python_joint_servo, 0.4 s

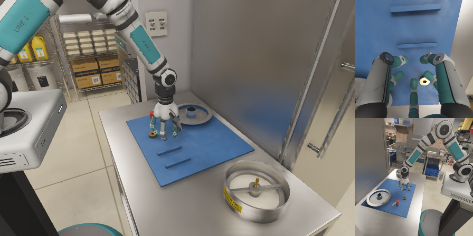R joints -21 40 109 -1 31 -116, 530 175 897, 0 -1 -100, -73 68 -1, 51, tips 0 -34 147, 33 -10 147, 20 27 146, -20 27 146, -32 -10 146. Torso joints 762. Base. Camera 422 -547 1435, 17 82 -54, 98 -21 0
arm.servo_j([-0.359, 0.696, 1.902, -0.013, 0.541, -2.026])
arm.gripper.move(0.051)
arm.move_thumb(0.000, -0.034, 0.147)
arm.move_index(0.033, -0.010, 0.147)
arm.move_middle(0.020, 0.027, 0.146)
arm.move_ring(-0.020, 0.027, 0.146)
arm.move_little(-0.032, -0.010, 0.146)
torso.move(0.762)
base.move(0.000, 0.000, 0.000)

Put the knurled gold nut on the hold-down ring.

arm.servo_j([-0.521, 0.708, 1.945, 0.000, 0.489, -2.071])
arm.move_middle(0.019, 0.027, 0.147)
arm.move_ring(-0.019, 0.027, 0.147)
arm.move_little(-0.033, -0.010, 0.147)
